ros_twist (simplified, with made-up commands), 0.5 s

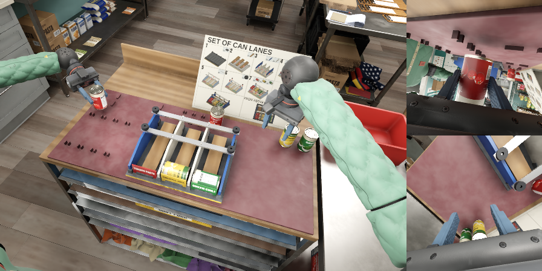R 782 -259 195, 0 0 -100, 21 98 0, 62. L 683 409 82, -23 -90 -37, 97 -25 0, 52. Camera 190 -282 756, 60 27 -75, 48 -87 7

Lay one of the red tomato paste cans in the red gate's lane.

right_twist: {linear: {x: -0.001, y: -0.002, z: 0.000}, angular: {x: 0.00, y: 0.00, z: 0.00}}
right_gripper: {position: 0.062}
left_twist: {linear: {x: -0.055, y: -0.207, z: 0.082}, angular: {x: 0.93, y: -0.16, z: 0.29}}
left_gripper: {position: 0.042}
